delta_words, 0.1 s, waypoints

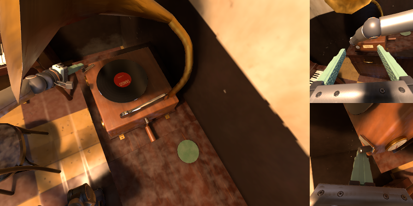R -286 638 441, 39 50 77, -26 86 -43, 0. L -549 339 -51, 65 29 71, 69 18 -70, 80. Camera 819, 11 92 38, 99 -12 0

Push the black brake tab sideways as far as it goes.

R right 29 near 11 tipnear 1 cw 2 tipright 1 L right 2 up 1 near 1 tipaway 0
